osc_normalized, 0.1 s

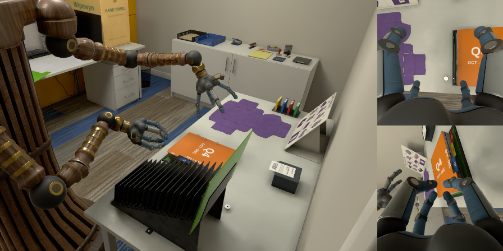R 537 315 151, 80 44 -41, -57 35 -74, 28, tips 0 -24 179, 24 0 179, 0 24 179, -24 0 179. L 720 608 239, 54 0 -84, 44 -86 28, 195, tips 0 110 179, 110 0 179, 0 -110 179, -110 0 179. Base. Camera 988 -654 896, -27 81 -53, 93 35 6

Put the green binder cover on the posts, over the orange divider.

[0.037, -0.044, 0.135, -0.021, -0.085, 0.065, 0.71, 0.000, 0.000, 0.000, 0.000, 0.000, 0.000, 0.000, 0.000, 0.000, 0.000, 0.000, 0.000, 0.000, 0.000, 0.000, 0.000, 0.000, 0.000, -1.00, 0.000, 0.000, 0.000, 0.000, 0.000, 0.000, 0.000, 0.000, 0.000, 0.000, 0.000, 0.000, 0.000, 0.000, 0.000]
